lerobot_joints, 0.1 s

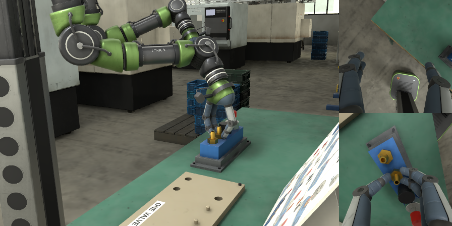R joints -16 4 85 -38 -76 -106, 518 -164 78, 0 0 -100, -60 80 0, 16, tips 0 -17 144, 12 18 146, -12 16 146. L joints 12 -4 116 40 -95 84, 507 237 219, 37 7 -93, 8 -100 -4, 126, tips 0 75 145, 12 -74 147, -12 -74 147. Torso joints 831. Base. Camera 376 -1107 397, 0 97 -26, 100 -1 -3
{"right_j1.pos": -15.9, "right_j2.pos": 4.4, "right_j3.pos": 85.3, "right_j4.pos": -37.9, "right_j5.pos": -76.4, "right_j6.pos": -106.3, "right_grip.pos": 13, "right_thumb_x.pos": 0.0, "right_thumb_y.pos": -16.8, "right_thumb_z.pos": 144.5, "right_index_x.pos": 11.5, "right_index_y.pos": 17.7, "right_index_z.pos": 146.3, "right_middle_x.pos": -11.5, "right_middle_y.pos": 15.8, "right_middle_z.pos": 145.8, "left_j1.pos": 11.8, "left_j2.pos": -4.1, "left_j3.pos": 116.1, "left_j4.pos": 40.1, "left_j5.pos": -94.5, "left_j6.pos": 84.2, "left_grip.pos": 100, "left_thumb_x.pos": 0.0, "left_thumb_y.pos": 75.2, "left_thumb_z.pos": 145.4, "left_index_x.pos": 11.5, "left_index_y.pos": -74.1, "left_index_z.pos": 146.5, "left_middle_x.pos": -11.5, "left_middle_y.pos": -74.1, "left_middle_z.pos": 146.5, "t1.pos": 831.4, "forward.pos": 0.0, "left.pos": 0.0, "turn_left.pos": 0.0}

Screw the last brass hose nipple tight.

{"right_j1.pos": -16.1, "right_j2.pos": 5.1, "right_j3.pos": 84.7, "right_j4.pos": -38.5, "right_j5.pos": -78.8, "right_j6.pos": -103.5, "right_grip.pos": 1, "right_thumb_x.pos": 0.0, "right_thumb_y.pos": -2.8, "right_thumb_z.pos": 138.5, "right_index_x.pos": 11.5, "right_index_y.pos": 3.7, "right_index_z.pos": 141.3, "right_middle_x.pos": -11.5, "right_middle_y.pos": 4.9, "right_middle_z.pos": 141.8, "left_j1.pos": 11.8, "left_j2.pos": -4.1, "left_j3.pos": 116.1, "left_j4.pos": 40.1, "left_j5.pos": -94.5, "left_j6.pos": 84.1, "left_grip.pos": 100, "left_thumb_x.pos": 0.0, "left_thumb_y.pos": 75.2, "left_thumb_z.pos": 145.4, "left_index_x.pos": 11.5, "left_index_y.pos": -74.1, "left_index_z.pos": 146.5, "left_middle_x.pos": -11.5, "left_middle_y.pos": -74.1, "left_middle_z.pos": 146.5, "t1.pos": 831.6, "forward.pos": -0.1, "left.pos": -0.1, "turn_left.pos": 0.0}
